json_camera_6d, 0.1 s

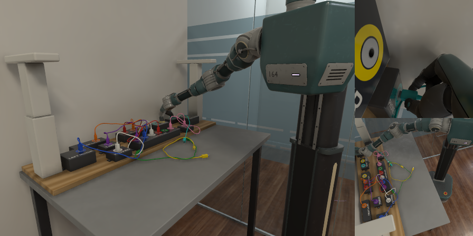R -46 -21 1494, 47 42 78, -77 -24 59, 2, tips 13 35 124, 15 60 126, 7 45 63, -10 43 56, -22 42 51. Base. Camera 402, -1 -97 -23
{"arm": {"position": [-0.046, -0.021, 1.494], "rotation": [-0.433, 0.876, -0.211, -0.771, -0.239, 0.591], "gripper": 0.002, "thumb": [0.013, 0.035, 0.124], "index": [0.015, 0.060, 0.126], "middle": [0.007, 0.045, 0.063], "ring": [-0.010, 0.043, 0.056], "little": [-0.022, 0.042, 0.051]}, "base": [0.000, 0.000, 0.000]}

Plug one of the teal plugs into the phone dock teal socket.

{"arm": {"position": [-0.041, -0.013, 1.497], "rotation": [-0.429, 0.876, -0.220, -0.772, -0.229, 0.593], "gripper": 0.000, "thumb": [0.022, 0.070, 0.107], "index": [0.024, 0.021, 0.105], "middle": [0.007, 0.044, 0.063], "ring": [-0.011, 0.043, 0.055], "little": [-0.022, 0.041, 0.051]}, "base": [0.000, 0.000, 0.000]}
